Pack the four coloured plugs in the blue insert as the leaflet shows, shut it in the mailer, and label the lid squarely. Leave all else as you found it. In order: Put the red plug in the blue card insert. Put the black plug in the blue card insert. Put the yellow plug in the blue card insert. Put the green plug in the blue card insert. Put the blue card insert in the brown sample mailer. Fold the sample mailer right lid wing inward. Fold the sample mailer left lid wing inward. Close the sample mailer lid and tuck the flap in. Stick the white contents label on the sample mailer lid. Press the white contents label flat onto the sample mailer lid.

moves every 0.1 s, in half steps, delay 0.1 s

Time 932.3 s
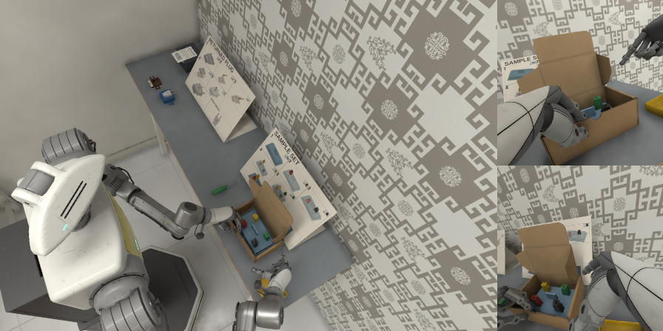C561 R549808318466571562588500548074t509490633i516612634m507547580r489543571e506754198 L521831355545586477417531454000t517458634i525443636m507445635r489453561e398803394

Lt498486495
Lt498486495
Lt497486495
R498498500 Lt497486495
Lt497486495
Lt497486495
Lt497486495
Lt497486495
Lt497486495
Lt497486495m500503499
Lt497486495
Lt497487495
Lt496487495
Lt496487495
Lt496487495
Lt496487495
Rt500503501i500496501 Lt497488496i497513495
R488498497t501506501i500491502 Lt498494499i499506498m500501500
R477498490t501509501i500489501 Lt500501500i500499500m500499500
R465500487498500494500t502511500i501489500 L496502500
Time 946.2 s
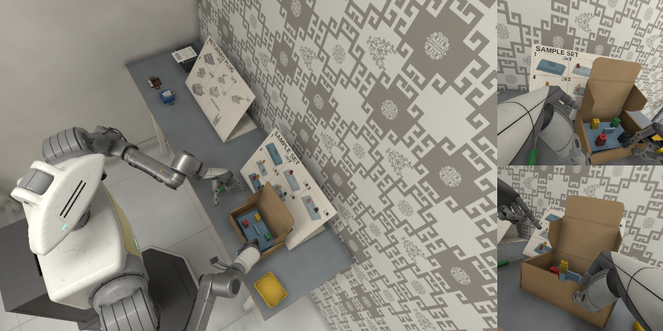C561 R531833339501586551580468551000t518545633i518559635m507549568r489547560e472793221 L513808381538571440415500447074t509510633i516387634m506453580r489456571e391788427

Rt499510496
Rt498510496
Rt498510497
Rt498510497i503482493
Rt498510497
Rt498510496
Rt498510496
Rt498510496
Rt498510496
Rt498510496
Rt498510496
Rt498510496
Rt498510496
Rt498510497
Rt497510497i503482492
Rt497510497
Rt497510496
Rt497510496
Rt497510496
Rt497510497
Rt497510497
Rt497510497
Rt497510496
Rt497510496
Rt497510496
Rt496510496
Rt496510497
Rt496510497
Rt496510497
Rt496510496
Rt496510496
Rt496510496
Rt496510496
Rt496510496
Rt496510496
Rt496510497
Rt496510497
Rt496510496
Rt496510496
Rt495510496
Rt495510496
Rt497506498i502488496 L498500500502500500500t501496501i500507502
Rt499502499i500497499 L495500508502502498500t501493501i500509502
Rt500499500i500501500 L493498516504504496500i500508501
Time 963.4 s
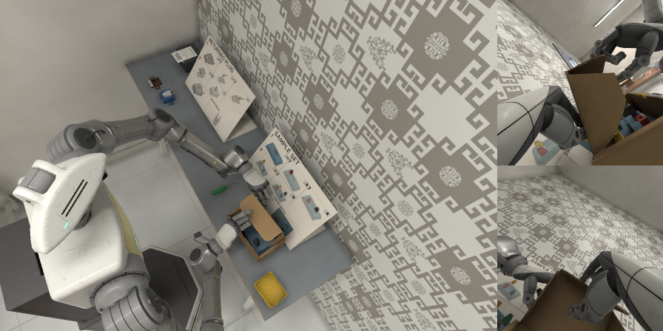C561 R530805359575530559524405518028t514522634i516585633m506547578r489544570e497793242 L549819380545571445455571555000t517459634i520447635m507453574r489456566e440768437

R496502496493500510500t500502500i500494501m500500501 L481454487i500497500
R498502496493500508500i500491501 L481470487i500497500
R498504496493500510500i500490501 L483484487
R496506496491502511500i501490501e498500494 L485494489
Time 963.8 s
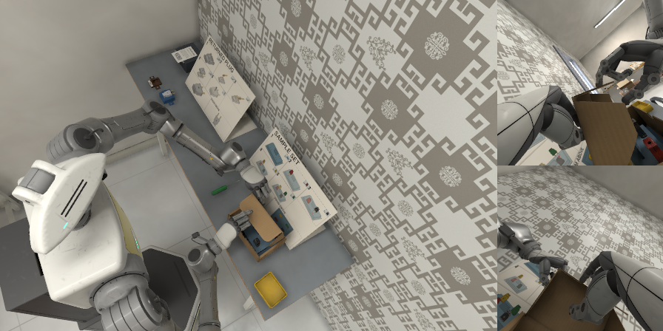C561 R529806358573539557530408524027t514523634i516585634m506547580r489544571e496793239 L546810377545571445455571555000t517459634i520447635m507453574r489456566e436765442

R492508493489502513500i501491501 L485500489i500497500
R491510491489500515500 L485504489t501496498i500497500
R489512491487500517500i500494500 L485504489i500497500
R487514491487500517500 L487504489t501494498i500500499
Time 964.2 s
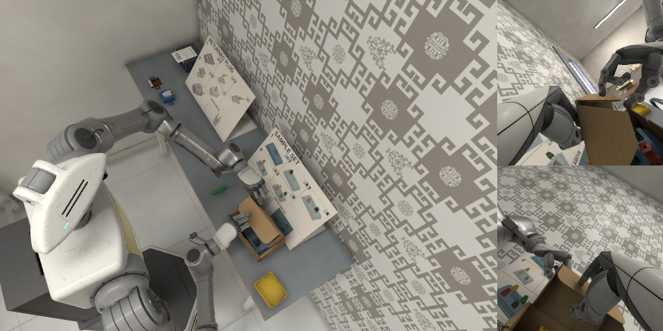C561 R527808357569549553539413530022t514524634i516577635m506547580r489544571e494793237 L543810376545571445455571555000t517459634i520447635m507453574r489456566e434766443

R487518491487500515500i500497500 L487506489t502488495i501506496m500500499r500500499
R487520491489500513500i500498500 L487506489m500500497r500499497
R487520491491500513500 L487508489t501497499i500497500
R489524491491500511500 L487508491t500499500m500499498r500499498
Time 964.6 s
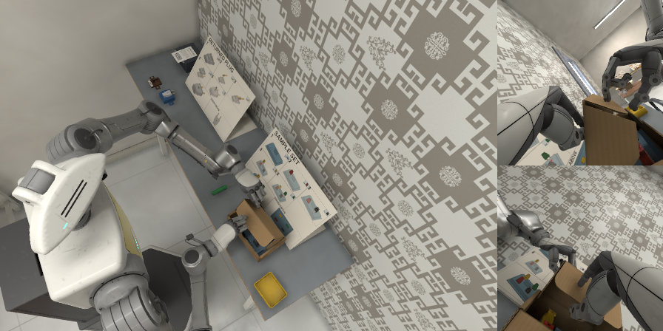C561 R524812355563561549548421538022t514524634i516576636m506547580r489544571e491793234 L541811374545571445455571555000t518457632i521446635m507453572r489455565e432767443

R490526493493500510500i500499500 L489508491t500501500m500499500
R490526493495502508500 L488508493t498510501i499495501m500500509r500502508
R490526493496502504500i500501500 L490510493t499508501i499496501
R492528495496500502500 L488510493i499498501
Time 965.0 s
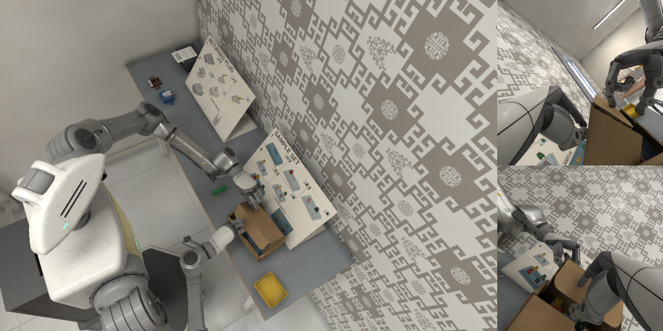C561 R522817353558567546553426541021t514524634i516575635m506547580r489544571e488794233 L539812372545570445455571555000t517458632i520442636m507453573r489455564e430769442

R494528496498500502500i500502500 L488512493t499506502i499501500
R494526496i500503500 L490512493t499505502i499503500m500500501r500500501
R494522498i500505501e504500504 L490512493t499504502
R494520498i499506501 L492512493t500503502i500503500
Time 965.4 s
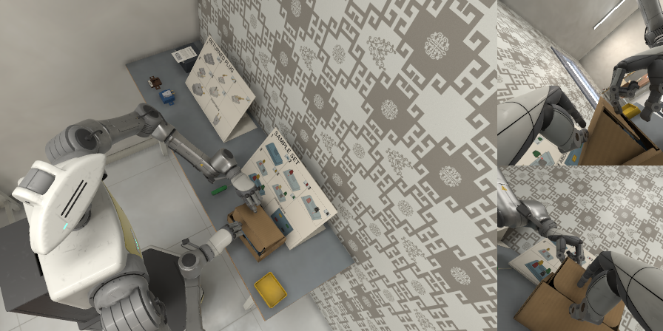C561 R520823352558568545554427542020t514524634i517573635m506547580r489544571e486794233 L537815371545570445455571554000t517461632i519441636m507453580r489457571e429770441

R494514496 L492512493t500502501
R492508495i499507501 L492512493t500501501
R488502493 L492512493t500501501i500501499
R487496489i499508501 L490514493i500501500
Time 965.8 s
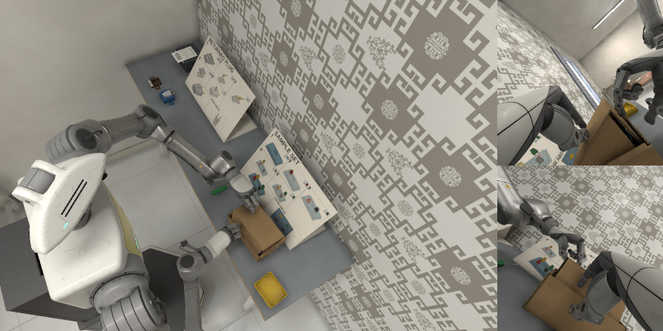C561 R518826351557569545554427542021t514524634i517574635m506547580r489544571e486794232 L536817371545570445455571554000t517459633i519443636m507453580r489457571e428771440

R485490487i499506501 L492514493t500501502
R483486485 L492516493t500500502i500502500
R483484483i500498500 L494516494t500499501
R485484483i500496499 L494516494t500497501
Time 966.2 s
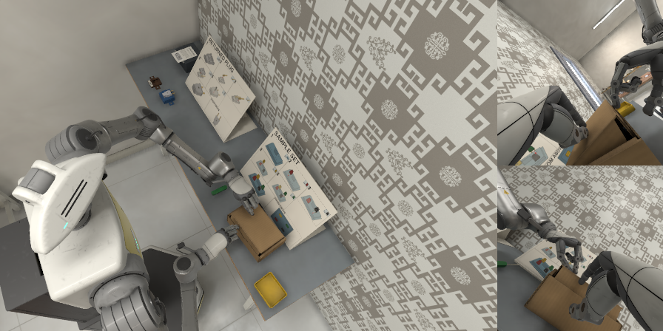C561 R515825348557569544554427542025t514524634i516582636m506547580r489544571e484794230 L535819370545570445455571554000t517457634i518443636m507453580r489457571e427773439

R487484483i500496499 L496514496t500498499i500506498
R489486483 L496514498t501492497i502513496m500500497r500500497
R491486485 L496514498t501485494i503519493
R493484489 L496512498t501493497i502511496m500500496r500500497
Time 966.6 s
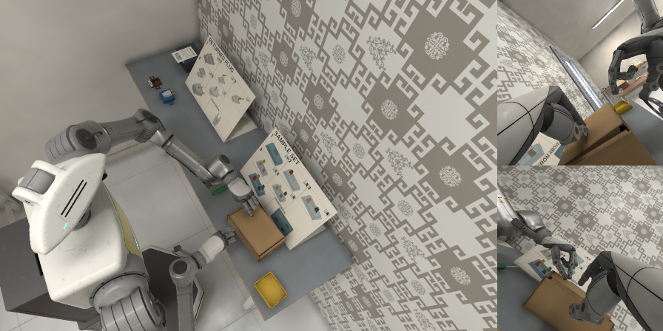C561 R513822345557569544554427542023t514524634i516579635m506547580r489544571e482793226 L534822369545570445455571554000t518455634i518443636m507453580r489457571e427774438

R494482494 L498504498t500499499i500505498m500500497r500500497
R496480496 L498498498t500500499i499503499m500500497r500500497
R498480496 L498488498i500503499m500500497r500499498
R500478498e508496499 L498474500m500500499
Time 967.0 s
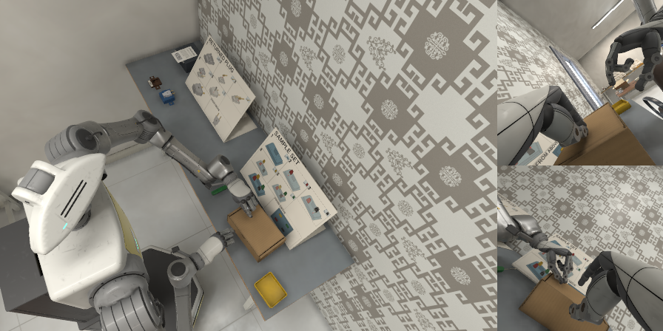C561 R512818343557569544554427542023t514524634i516579635m506547580r489544571e482792224 L534823369545570445455571554000t518456633i518445636m507453575r489457566e427775437

R498478498e510498501 L500462500
R498480500 L498458500
R498484500 L498462500
R498488500 L498470500
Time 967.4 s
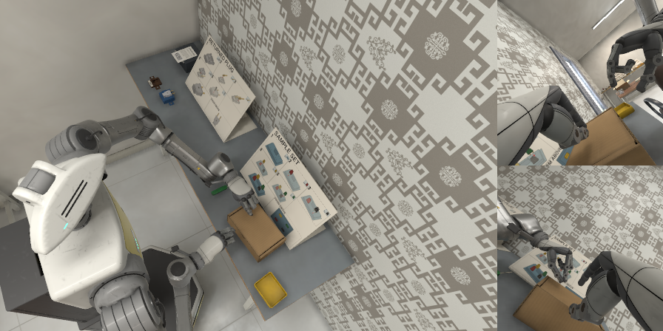C561 R512814343557569544554427542023t514524634i516579635m506547580r489544571e483792224 L534817369545571445455571555000t517458634i519446635m507453574r489456566e426772440

R498492500 L498482498
L498492500
Lt501497499i501501500
hold
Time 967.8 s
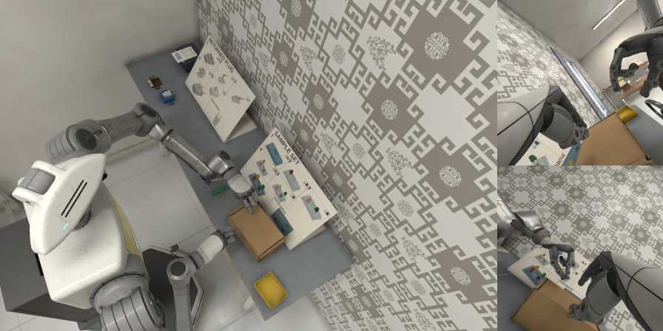C561 R512813343558569545554427542023t514524634i516579635m506547580r489544571e483792224 L534813369545571445455571555000t517458634i519446635m507453574r489456566e426770442

hold
Li500501499
hold
R498500500
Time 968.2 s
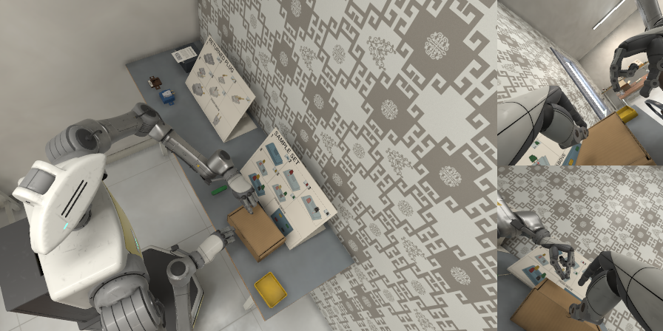C561 R512813343558569545554427542023t514524634i516579635m506547580r489544571e483792224 L534813369545571445455571555000t517458633i519445636m507453574r489456566e426770442

hold
hold
hold
B500503500
B500512500
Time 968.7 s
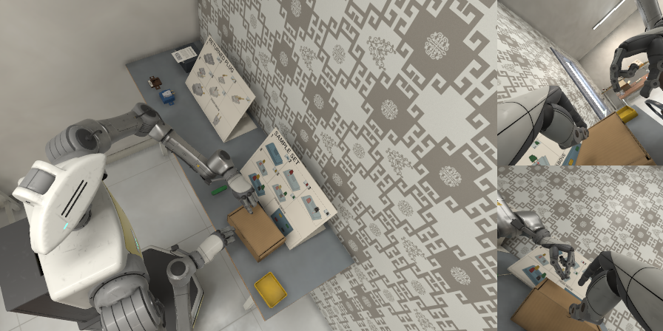C561 R512813343558569545554427542023t514524634i516579635m506547580r489544571e483792224 L534813369545571445455571555000t517459634i519446635m507453574r489456566e426770442

Lt501497499i500499500 B501525500
B501538500
B501549500
B501558500
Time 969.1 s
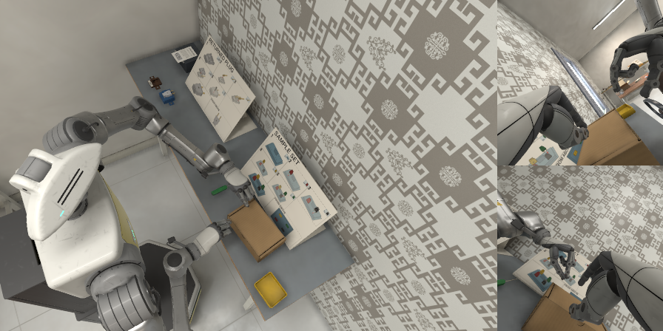C561 R507813353557569545554427542023t514524634i516579635m506547580r489544571e478792233 L529813379545571445455571555000t517459634i519446635m507453574r489456566e422770450

Lt501497499 B502563500
B502565500
B502564500
B502561500
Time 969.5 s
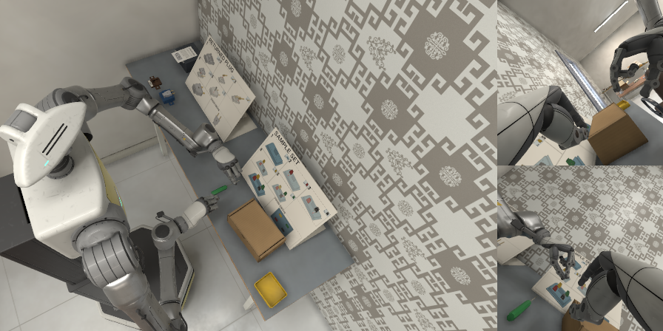C561 R495813378558569545554427542023t514524634i516579635m506547580r489544571e467792255 L516813403545570445455571554000t517459634i519447635m507453574r489456566e410770473

B501554500
Lt500498499 B501545500
B501533500
B501520500
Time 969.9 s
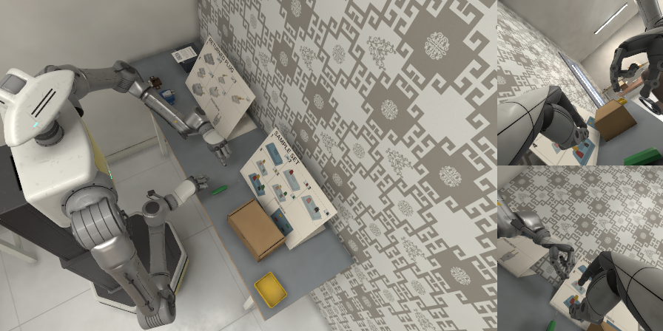C561 R484813398558569544554427542023t514524634i516579635m506547580r489544571e456792276 L506813423545570445455571554000t517460633i519447635m507453574r489456566e400770494

Li500498500
Li500498500
hold
hold
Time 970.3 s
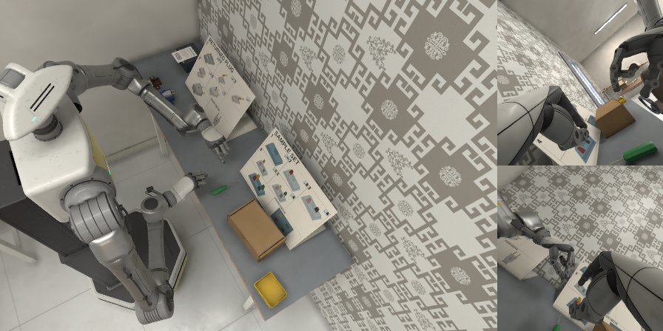C561 R484813399558569544554427542023t514524634i516579635m506547580r489544571e454792280 L506813425545571445455571555000t517460633i520447635m507453574r489456566e398770498

hold
hold
hold
hold
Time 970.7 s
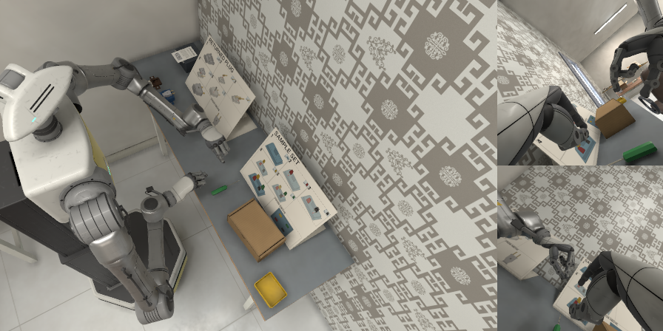C561 R483813400558569544554427542023t514524634i516579635m506547580r489544571e454792280 L505813425545570445455571554000t517460633i520447635m507453574r489456566e398770498

hold
hold
L491498511500496500500
L484498527500492500500t500502500i500492502
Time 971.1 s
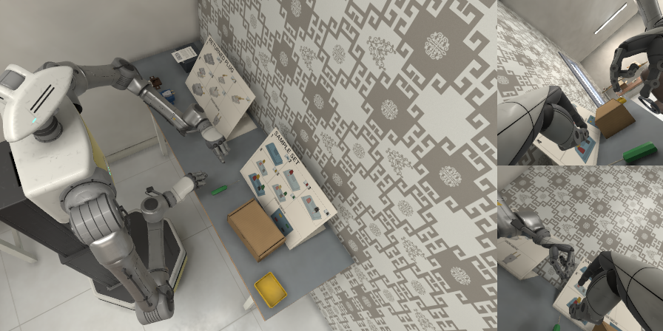C561 R484813399558569545554427542023t514524634i516579635m506547580r489544571e454792280 L505813425545571445455571554000t517460633i520447635m507453574r489456566e398770498

L472498550500486500500t497516501i498477504m500500503r500500503
L461500569500482502500t495528500i497464502m500500506r500501505
L451500589500476502500t495527500i497467501r500501505
L447498600500472500500t497516499i498477498
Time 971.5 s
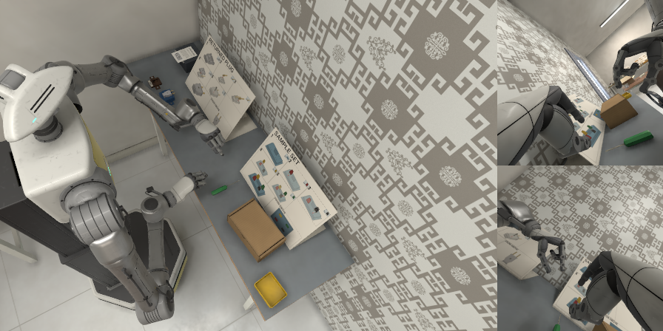C561 R483813400558569545554427542023t514524634i516579635m506547580r489544571e454792280 L499813437550571450449570549026t514480634i517421639m507453578r489456569e387771501

L444500606500470500500i499493497m500500501
L442500608500470502500t500501500i500500498
L444500608502468502500t500499500
L444500608502468502500i500501500
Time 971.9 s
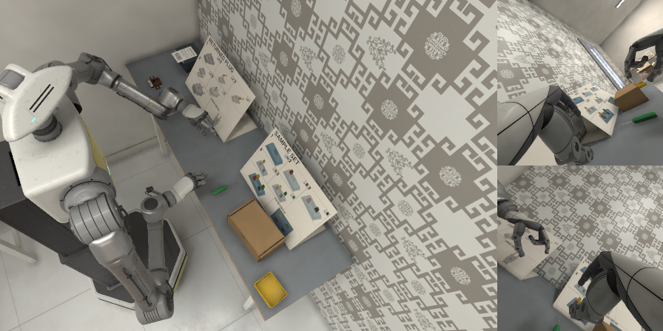C561 R483813400558569545554427542023t514524634i516579635m506547580r489544571e454792280 L488813461558572462438569537042t512490634i516409636m507453580r489457571e366770503

L444500606500468502500i500501500
L444500606500468502500t500499500
L446500606502470500500
L446500606502470500500t500499501i500501500
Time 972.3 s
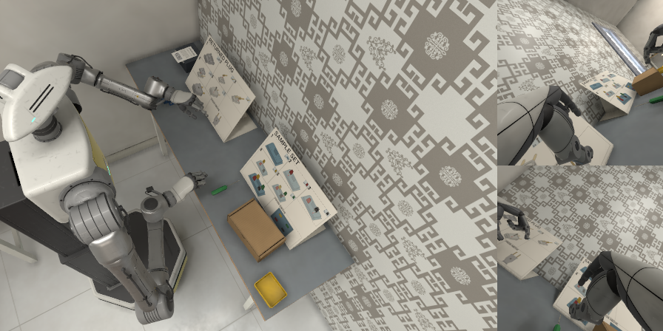C561 R483813400558569545554427542023t514524634i516579635m506547580r489544571e454792280 L476813484564573476430568523040t512488634i516410636m507453580r489457571e347769500

L446500606500468502500
L444500608500468502500t500499500
L446500608502468502500
L446500606502468502500
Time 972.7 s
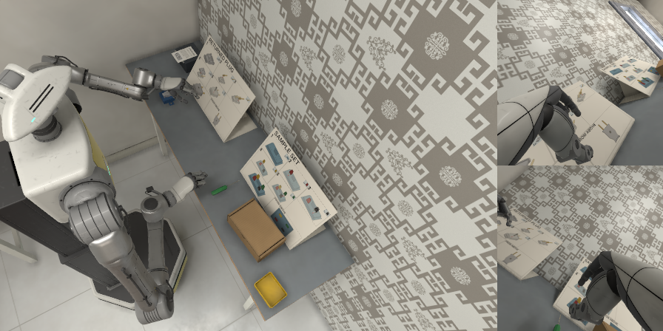C561 R483813400558569544554427542023t514524634i516579635m506547580r489544571e454792280 L465813507567574490426567507039t512487634i516411636m507453580r489457571e335768496

L446500606502468502500
L446500606502468502500
L448500607502468502500
L448500607500468502500
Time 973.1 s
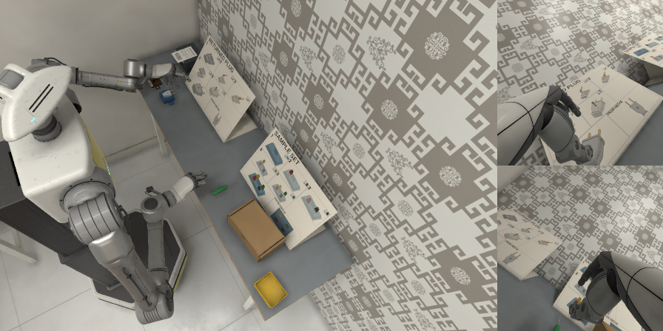C561 R483813400558569544554427542023t514524634i516579635m506547580r489544571e454792280 L454814531566575506425566491039t512487634i516411636m507453580r489457571e328768492

L448498607500468500500
L446500608502466502500
L446500608502466502500
L450500605502468502500
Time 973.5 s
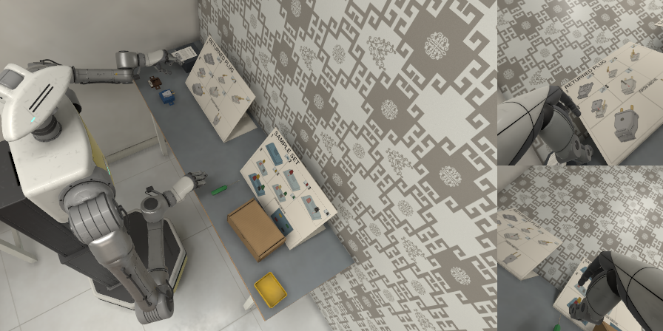C561 R483813400558569544554427542023t514524634i516579635m506547580r489544571e454792280 L442814554562576520428565475039t512487634i516411636m507453580r489457571e326769490

L455500593502472502500
L462500577502476502500
L472498556500482500500
L483498537500488500500
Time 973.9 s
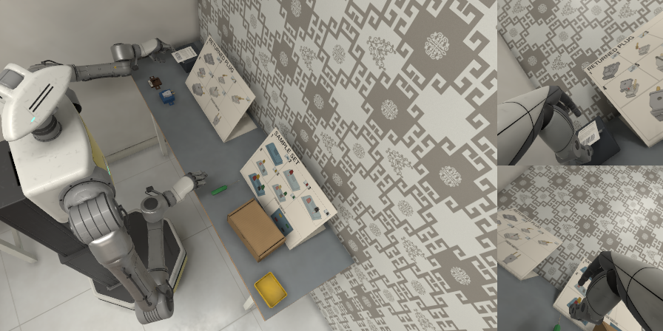C561 R483813400558569544554427542023t514524634i516579635m506547580r489544571e454792280 L433814574556577531433564462039t512487634i516411636m507453580r489457571e328770490

L493498516
L496498504502496502500
hold
hold
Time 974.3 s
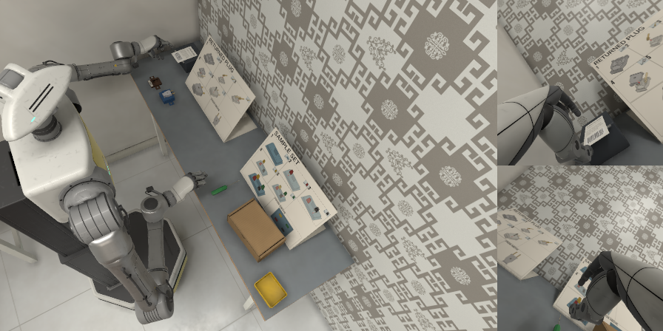C561 R483813400558569544554427542023t514524634i516579635m506547580r489544571e454792280 L431814578555577534435564460039t512487634i516411636m507453580r489457571e330771490

L500498496
hold
hold
L500496496
hold
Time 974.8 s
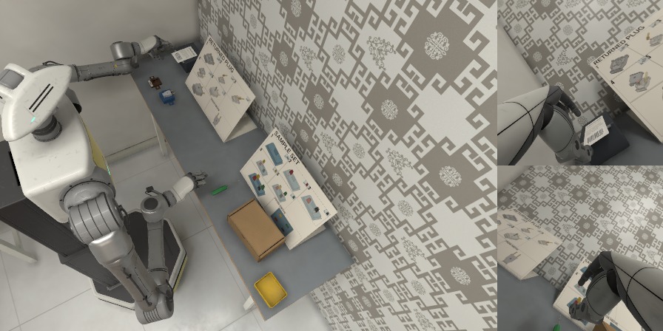C561 R483813400558569544554427542023t514524634i516579635m506547580r489544571e454792280 L431814577554577534435564460039t512487634i516411636m507453580r489457571e330772490

hold
hold
L504508502502500496500t500499500i500503500
L508522507505500490500t501497500i500504499
L515534511507500486500i500504499
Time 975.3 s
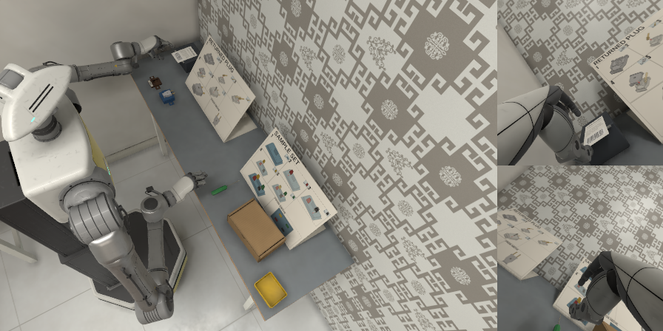C561 R483813400558569544554427542023t514524634i516579635m506547580r489544571e454792280 L432815578555576534435565460038t512487634i516412636m507453580r489457571e331772489

L521540516509500485500i500505500
L525542518509500485500t500498500i500504500
L527538518509500487500t500498500i500505500
L523526514507500492500t501498500i500504500
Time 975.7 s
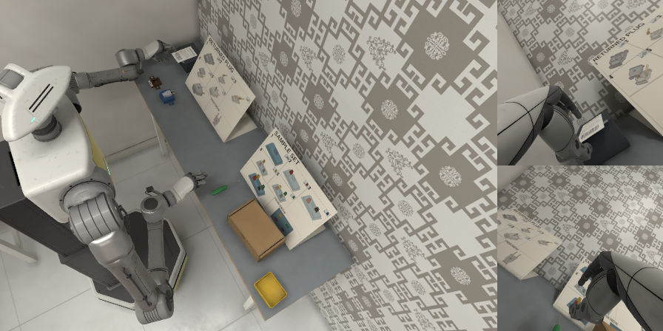C561 R483813400558569544554427542023t514524634i516579635m506547580r489544571e454792280 L436823581563568538443573464032t513484634i516418635m507453580r489457571e342780488

L517514509504500496500t501497500i500504500
L512504505t501497500i500504500
L508500503t501496500i500504500
Lt501496500i500504500
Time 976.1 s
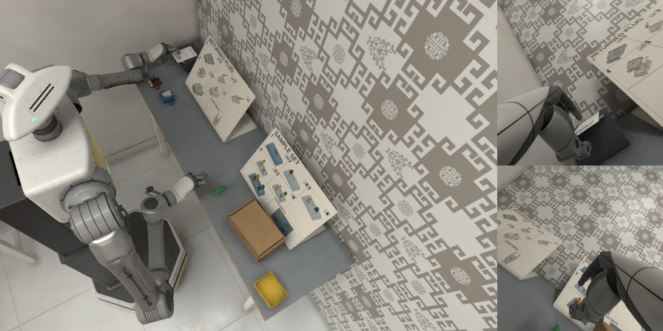C561 R483813400558569544554427542023t514524634i516579635m506547580r489544571e454792280 L441827584566564540446577467027t513481634i517422635m507453580r489457571e352781490

Li500504500
Lt501496500i500504500
Li499504500
Lt500497500i499504500
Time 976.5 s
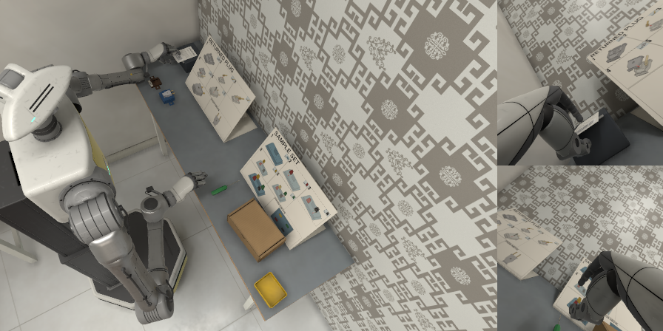C561 R483813400558569544554427542023t514524634i516579635m506547580r489544571e454792280 L441827585566564540445577467020t514477634i517427635m507453580r489457571e353781490

Lt501497500i500504500
Lt500497500i500505500
Lt501496500i501505500
Li500505500
